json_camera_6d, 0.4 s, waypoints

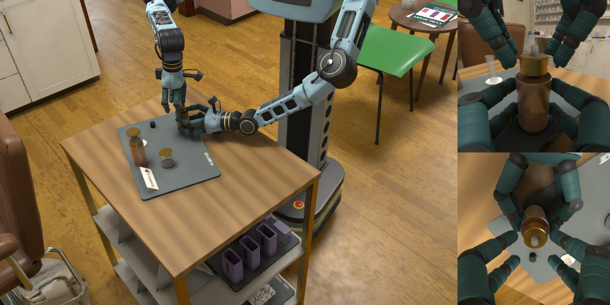R -169 -152 1336, -3 74 67, -14 66 -74, 38, tips 18 -27 131, 19 27 131, -19 27 131, -19 -26 131. L -146 -108 1369, -96 -6 28, 25 -65 72, 35, tips 19 25 131, 19 -26 131, -19 -26 131, -19 25 131. Base. Camera 1647, -5 -75 -66
{"right": {"position": [-0.169, -0.152, 1.336], "rotation": [0.990, 0.114, -0.085, -0.139, 0.663, -0.735], "gripper": 0.038, "thumb": [0.018, -0.027, 0.131], "index": [0.019, 0.027, 0.131], "middle": [-0.019, 0.027, 0.131], "ring": [-0.019, -0.026, 0.131]}, "left": {"position": [-0.146, -0.108, 1.369], "rotation": [-0.138, -0.756, -0.640, 0.253, -0.652, 0.715], "gripper": 0.035, "thumb": [0.019, 0.025, 0.131], "index": [0.019, -0.026, 0.131], "middle": [-0.019, -0.026, 0.131], "ring": [-0.019, 0.025, 0.131]}, "base": [0.000, 0.000, 0.000]}

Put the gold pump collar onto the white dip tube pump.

{"right": {"position": [-0.161, -0.140, 1.324], "rotation": [0.523, -0.525, 0.671, 0.852, 0.312, -0.420], "gripper": 0.038, "thumb": [0.018, -0.027, 0.131], "index": [0.019, 0.027, 0.131], "middle": [-0.019, 0.027, 0.131], "ring": [-0.019, -0.027, 0.131]}, "left": {"position": [-0.146, -0.108, 1.369], "rotation": [-0.139, -0.756, -0.639, 0.253, -0.651, 0.715], "gripper": 0.020, "thumb": [0.019, 0.005, 0.124], "index": [0.019, 0.007, 0.116], "middle": [-0.019, 0.007, 0.116], "ring": [-0.019, -0.006, 0.117]}, "base": [0.000, 0.000, 0.000]}
